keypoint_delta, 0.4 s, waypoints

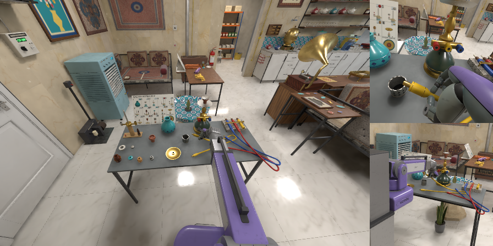R 116 737 677, -45 89 7, 30 8 95, 0, tips 18 38 104, 19 58 105, 7 33 70, -8 28 64, -17 31 57. Base. Camera 858, 0 65 76, 100 0 0

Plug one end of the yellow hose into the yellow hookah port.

R510484493505497551516494546t503521485i505479482m500500500r499501498l500500501 B500500500
